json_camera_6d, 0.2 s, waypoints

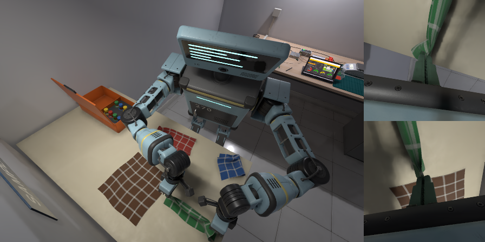R -55 307 700, -19 78 60, -52 44 -73, 3. L 125 401 629, -17 78 60, 52 -45 73, 2. Base. Camera 831, 6 -67 -74
{"right": {"position": [-0.055, 0.307, 0.700], "rotation": [0.835, 0.449, -0.319, -0.518, 0.443, -0.731], "gripper": 0.003}, "left": {"position": [0.125, 0.401, 0.629], "rotation": [-0.839, -0.435, 0.328, 0.518, -0.450, 0.727], "gripper": 0.002}, "base": [0.000, 0.000, 0.000]}

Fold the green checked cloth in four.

{"right": {"position": [-0.046, 0.306, 0.722], "rotation": [0.837, 0.445, -0.318, -0.498, 0.379, -0.780], "gripper": 0.000}, "left": {"position": [0.134, 0.399, 0.650], "rotation": [-0.838, -0.439, 0.325, 0.500, -0.380, 0.778], "gripper": 0.000}, "base": [0.000, 0.000, 0.000]}
